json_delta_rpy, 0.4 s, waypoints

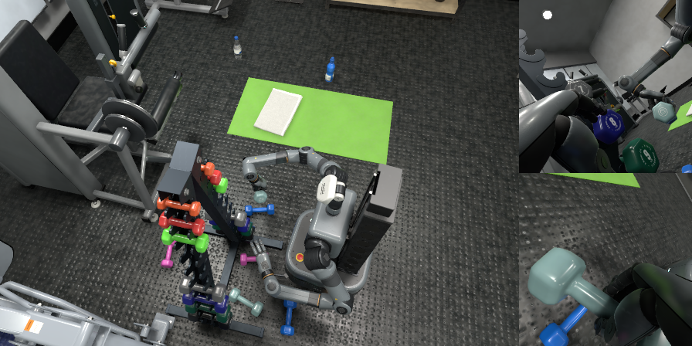R 523 -196 262, 23 28 -93, -79 -51 -34, 18, tips 17 37 122, 26 74 126, 6 70 125, -14 42 56. L 352 187 357, 53 -57 -63, -41 47 -78, 96, tips 17 13 122, 29 -106 123, 6 -107 125, -18 -107 121. Base. Camera 69 760 2234, 21 -47 -86, -94 -35 -4

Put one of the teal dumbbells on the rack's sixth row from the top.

{"right": {"position": {"x": 2.3, "y": 22.2, "z": 40.0}, "rotation": {"roll": -4.9, "pitch": 6.6, "yaw": -15.3}, "grip": 0.04, "thumb": {"thumb_x": 2.5, "thumb_y": 19.4, "thumb_z": -9.2}, "index": {"index_x": -1.7, "index_y": -22.7, "index_z": -5.8}, "middle": {"middle_x": 0.0, "middle_y": -16.0, "middle_z": -7.1}, "ring": {"ring_x": 0.1, "ring_y": 0.0, "ring_z": -0.1}}, "left": {"position": {"x": -0.6, "y": 0.8, "z": 1.6}, "rotation": {"roll": -0.1, "pitch": -0.2, "yaw": 0.0}}, "base": {"forward": 0.3, "left": 0.0, "turn_left": 0.0}}
